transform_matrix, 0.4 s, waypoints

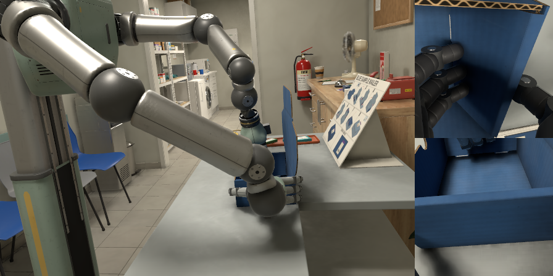R 581 -111 41, -3 95 -32, 100 3 0, 126, tips 0 -87 137, 23 89 136, 0 85 139, -23 84 140. L 566 95 49, 13 28 -95, -8 96 27, 35, tips 0 27 144, 23 -28 146, 0 -26 146, -23 -22 145. Base. Camera 604 -986 393, -18 96 -22, 98 16 -10
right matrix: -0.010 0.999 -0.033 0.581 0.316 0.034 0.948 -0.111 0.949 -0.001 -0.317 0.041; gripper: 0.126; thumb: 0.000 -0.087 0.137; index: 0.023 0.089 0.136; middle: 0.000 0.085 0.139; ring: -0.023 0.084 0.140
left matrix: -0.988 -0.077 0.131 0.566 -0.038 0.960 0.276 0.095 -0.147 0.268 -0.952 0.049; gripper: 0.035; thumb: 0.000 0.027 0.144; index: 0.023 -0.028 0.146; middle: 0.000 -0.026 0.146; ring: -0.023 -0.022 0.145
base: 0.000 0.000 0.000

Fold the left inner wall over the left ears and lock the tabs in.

right matrix: 0.003 0.999 -0.033 0.580 0.318 0.031 0.948 -0.111 0.948 -0.013 -0.318 0.038; thumb: 0.000 -0.061 0.148; middle: 0.000 0.066 0.147; ring: -0.023 0.057 0.149
left matrix: -0.988 -0.077 0.131 0.564 -0.041 0.965 0.258 0.098 -0.146 0.249 -0.957 0.046; gripper: 0.008; thumb: 0.000 0.009 0.140; index: 0.023 -0.021 0.145; middle: 0.000 -0.017 0.145; ring: -0.023 -0.015 0.144
base: 0.000 0.000 0.001
